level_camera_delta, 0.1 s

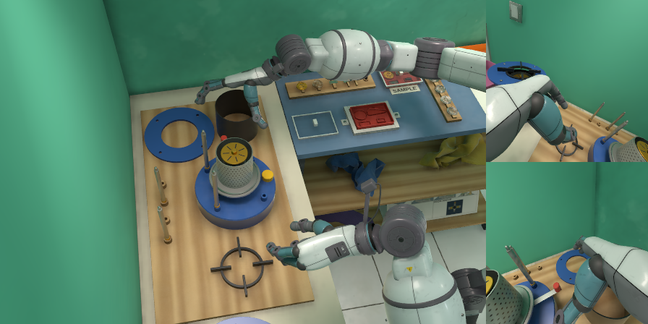R -48 1089 952, -29 77 -57, -89 0 45, 119, tips 22 -44 130, 30 160 130, 6 160 132. L 83 970 511, -53 64 55, 73 0 69, 31, tips 21 -23 153, 22 -94 155, 9 -55 93. Base. Camera 2049, -1 81 59, 100 1 0

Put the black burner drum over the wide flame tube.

R504502514500506500500t500508507i500492508m500491508 L500500500500500500499t500500500i500500500m500500500 B500500500
